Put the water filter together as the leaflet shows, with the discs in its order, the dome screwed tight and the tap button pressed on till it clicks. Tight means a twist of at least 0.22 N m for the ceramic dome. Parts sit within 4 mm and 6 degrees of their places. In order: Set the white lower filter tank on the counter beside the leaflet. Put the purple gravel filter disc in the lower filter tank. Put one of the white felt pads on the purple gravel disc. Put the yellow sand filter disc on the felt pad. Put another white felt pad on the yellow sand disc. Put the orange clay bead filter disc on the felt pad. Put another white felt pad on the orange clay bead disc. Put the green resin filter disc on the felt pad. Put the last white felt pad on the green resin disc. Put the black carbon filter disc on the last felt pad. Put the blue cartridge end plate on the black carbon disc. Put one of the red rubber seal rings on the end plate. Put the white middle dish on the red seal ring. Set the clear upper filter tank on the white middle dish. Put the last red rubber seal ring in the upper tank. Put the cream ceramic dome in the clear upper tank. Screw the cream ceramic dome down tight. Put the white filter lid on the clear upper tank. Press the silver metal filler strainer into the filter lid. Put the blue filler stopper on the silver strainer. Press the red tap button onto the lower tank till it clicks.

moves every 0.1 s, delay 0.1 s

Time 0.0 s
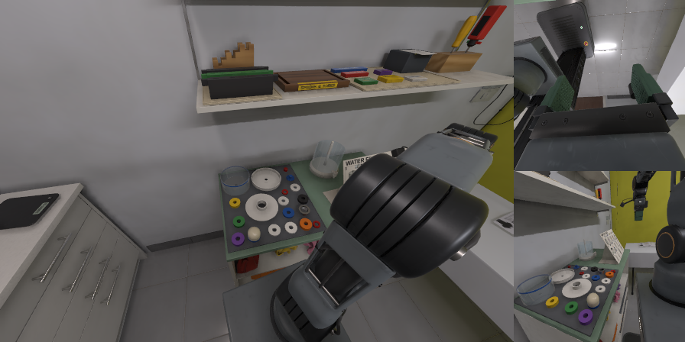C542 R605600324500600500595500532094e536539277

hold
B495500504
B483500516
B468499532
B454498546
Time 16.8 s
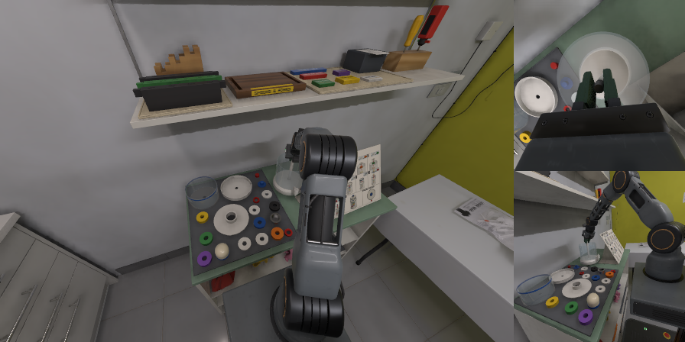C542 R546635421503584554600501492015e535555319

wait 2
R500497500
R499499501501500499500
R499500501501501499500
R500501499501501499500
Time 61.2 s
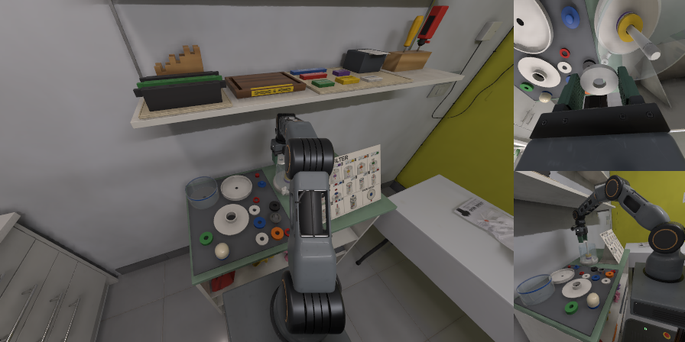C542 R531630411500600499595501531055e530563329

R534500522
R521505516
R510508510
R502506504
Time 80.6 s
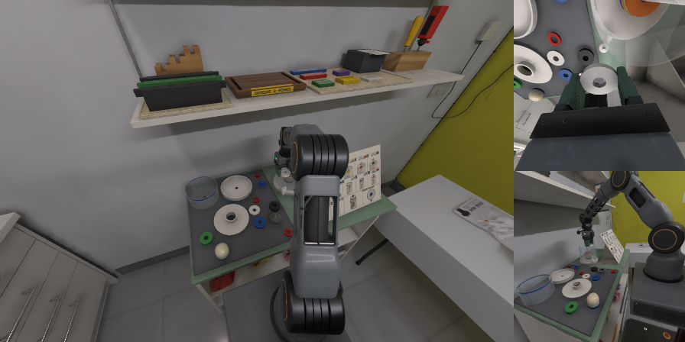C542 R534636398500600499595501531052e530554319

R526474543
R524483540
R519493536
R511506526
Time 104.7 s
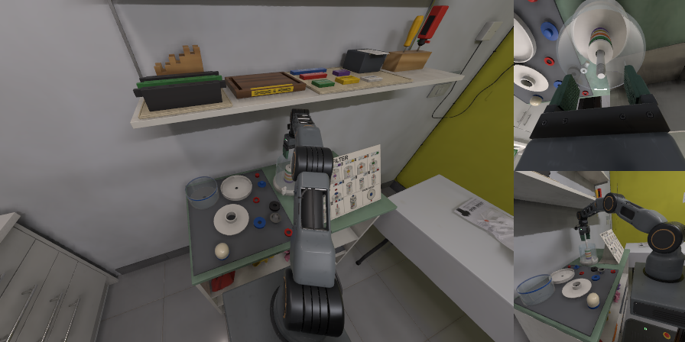C542 R545629420500600499595500531073e536573337

R486506452
R482517452
R480527455
R479533458
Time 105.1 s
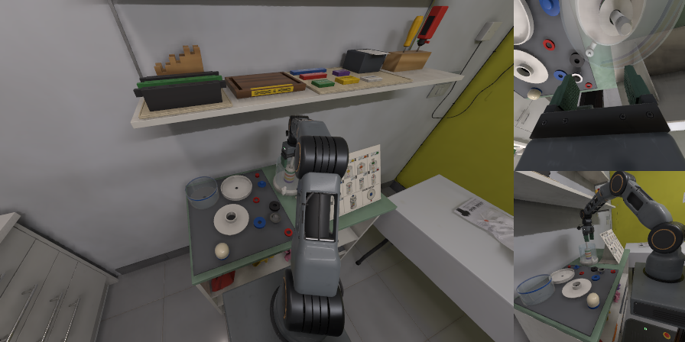C542 R540631402500600500595500531073e533557322

R478537464
R478541469500500500500
R478546476
R480549481
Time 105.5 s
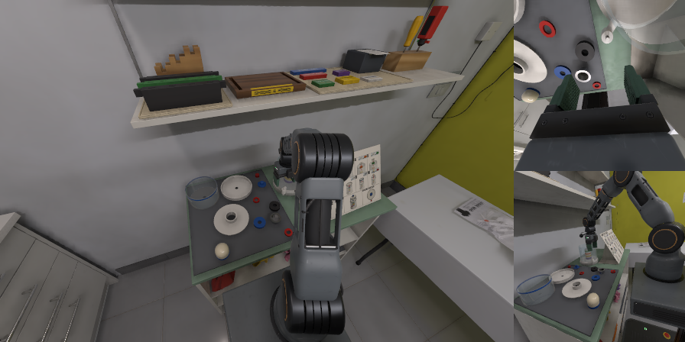C542 R531647387500600500595500531073e529552316

R483551488
R487549494
R492539497
R496526499
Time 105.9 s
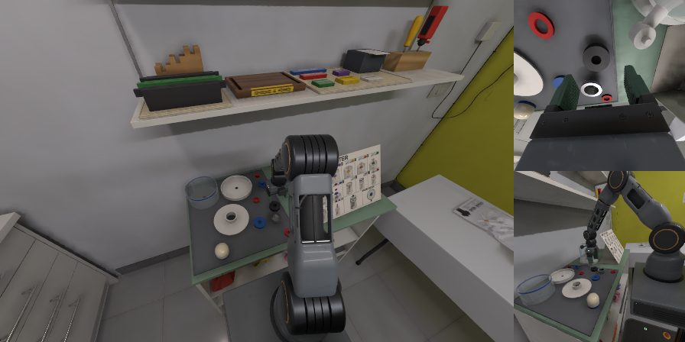C542 R524667381501600499595500531073e526557323

R499513500
hold
hold
hold
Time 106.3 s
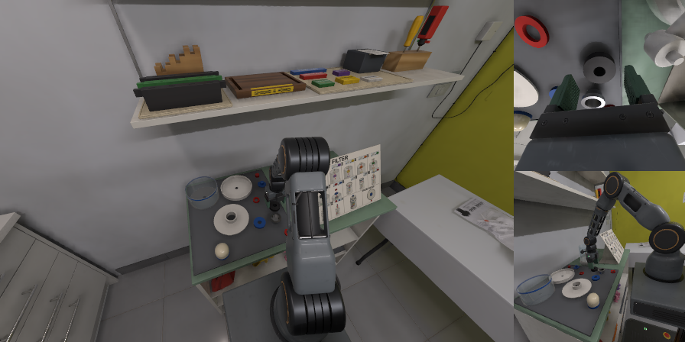C542 R523675381500600499595500531073e526561326

hold
R500509500
R500517500
R500519500
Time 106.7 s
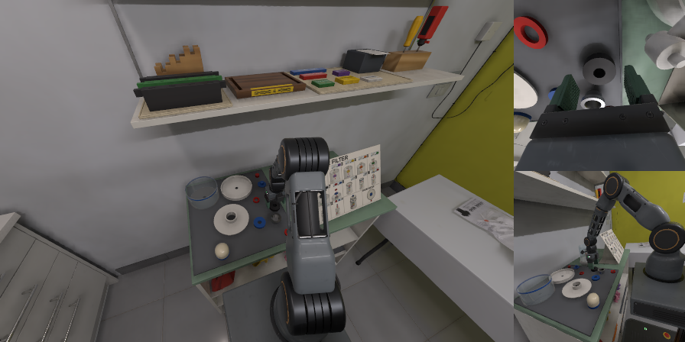C542 R523677381500600499595500531073e526561327

R500515500
R500509499
hold
hold
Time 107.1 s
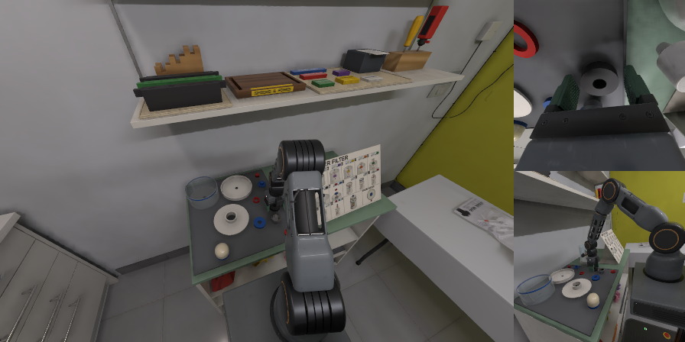C542 R523682381500600499595500531073e526565330

hold
hold
R500500500500500500472
hold
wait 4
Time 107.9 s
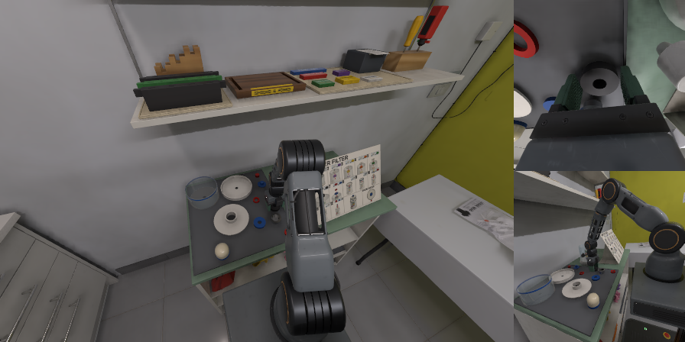C542 R523682381500600499595500531058e525565330

hold
hold
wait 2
R501486500
R501470501
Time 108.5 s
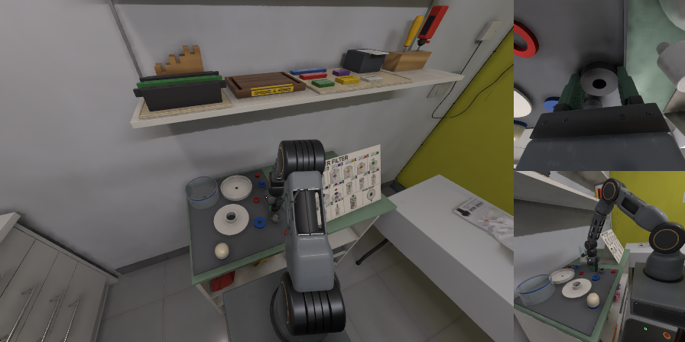C542 R523682381500600499595500531053e525565330

R504455502
R507448503
R512445507
R516446513
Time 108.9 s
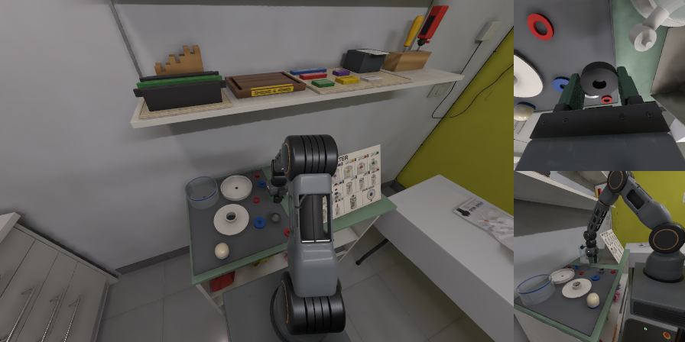C542 R525663382500600500595500531053e527556322

R520450520
R521454526
R522459532
R522464537
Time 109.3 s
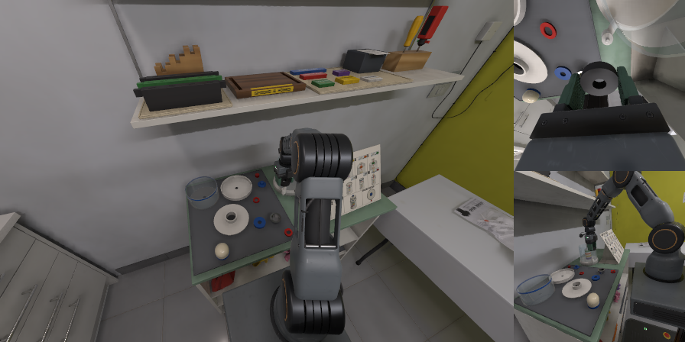C542 R533642390500600499595500531053e530552316

R522469542
R521473546
R519480548
R516488547
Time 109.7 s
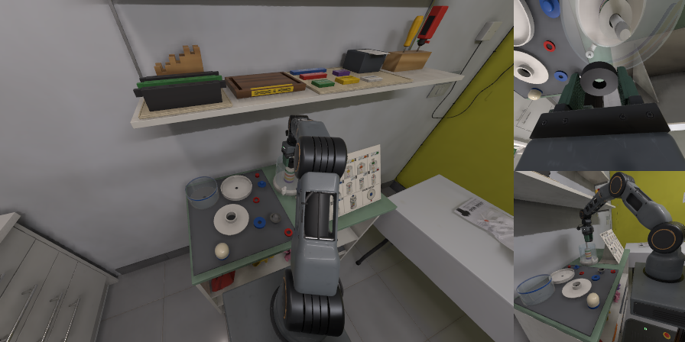C542 R542629408500600499595500531053e534559325

R510499536
R504507523
R500507511
hold
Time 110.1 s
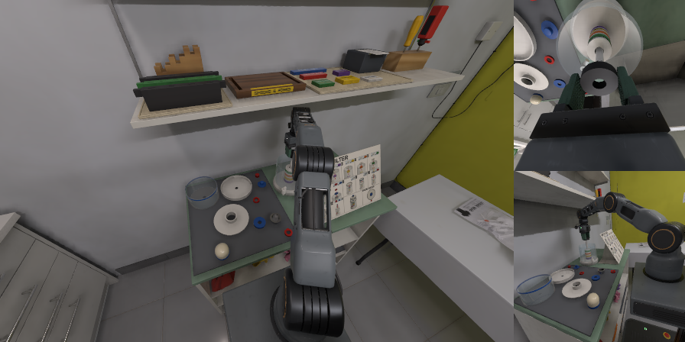C542 R546629421500600499595500531053e536574337

hold
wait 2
R500503500
R500508500499500499500
R500513500
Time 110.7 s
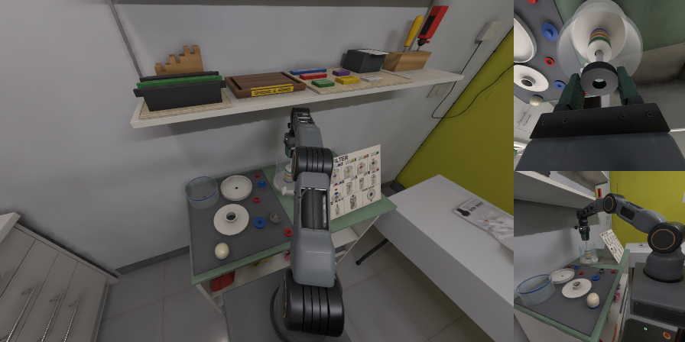C542 R546629421500600500595500531053e536575338

R500517501
R500524500
R500531500
R500531500
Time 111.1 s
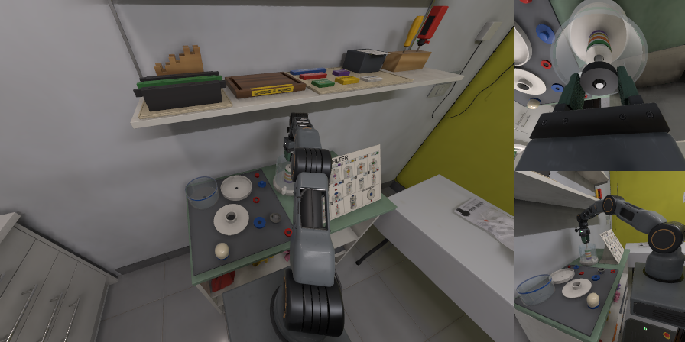C542 R546637422501600499595499531053e536577339

R500525500
R500514500
R500505500
hold
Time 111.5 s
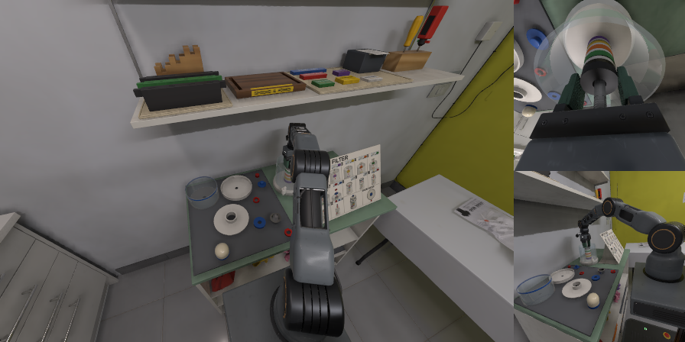C542 R546647421501600498595499531053e536579340

hold
R500500500500500500514
R500500500500500500512
hold
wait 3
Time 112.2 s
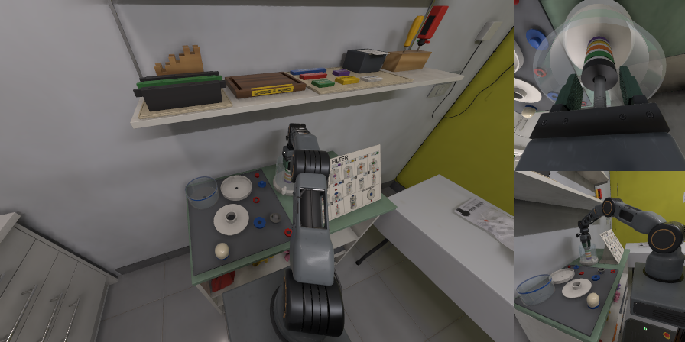C542 R546647422501600499595499531064e536579340

hold
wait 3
R500485500500500500509
R500471500
R500462500
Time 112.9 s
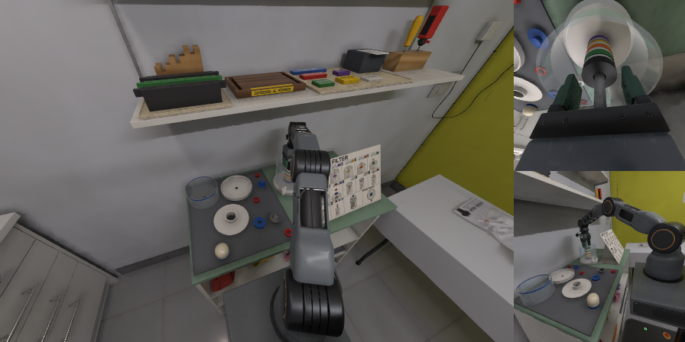C542 R546643421501600499595499531065e536579340

R500465499
R498472492500499500500
R495481483500498500500
R486493469500496500500
